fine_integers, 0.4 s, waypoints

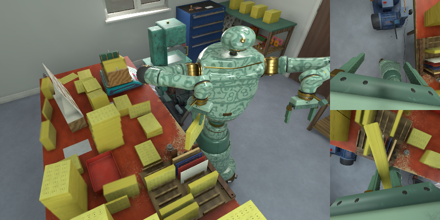R 377 -257 434, 6 -5 -100, -58 -81 0, 24. L 409 247 411, 24 0 -97, 1 -100 0, 110. Base. Camera 1052 -448 1156, -73 4 -68, 9 100 -4
37687,-25718,43382,29634,-9558,1156,2438,40879,24730,41148,31155,209,3839,11000,0,0,0

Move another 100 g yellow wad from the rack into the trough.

37618,-25868,43452,29613,-9678,1142,2240,40753,24589,41222,31167,207,3865,11000,-3460,-5710,-1434
